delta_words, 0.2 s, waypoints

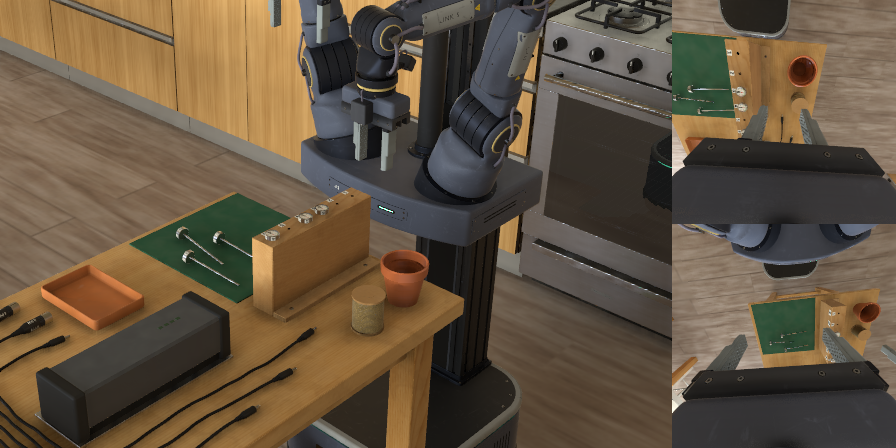R -56 708 1986, 0 100 0, 73 0 -68, 110. L 80 829 1693, 1 100 0, 74 0 -67, 46. Camera 1928, 1 49 87, 100 -2 0

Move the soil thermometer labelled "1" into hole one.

R right 0 L left 79 down 50 away 20 cw 1 close 8
